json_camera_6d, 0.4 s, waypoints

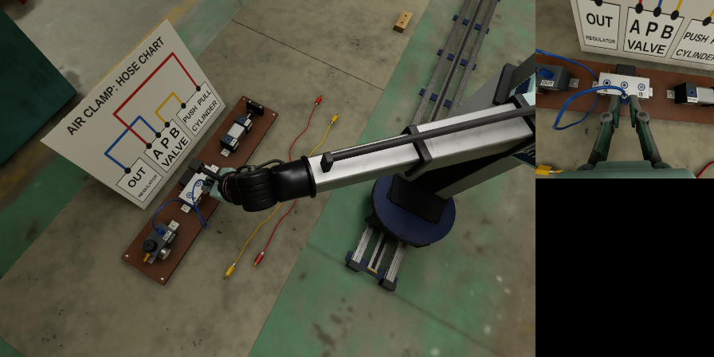R -150 16 717, -57 -2 82, 38 -89 24, 15. Base. Camera 793, 4 -36 -93
{"arm": {"position": [-0.150, 0.016, 0.717], "rotation": [-0.729, -0.451, -0.514, 0.382, -0.892, 0.240], "gripper": 0.015}, "base": [0.000, 0.000, 0.000]}

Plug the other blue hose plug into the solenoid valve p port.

{"arm": {"position": [-0.183, 0.005, 0.735], "rotation": [-0.586, -0.589, -0.556, 0.490, -0.804, 0.336], "gripper": 0.000}, "base": [0.000, 0.000, 0.000]}
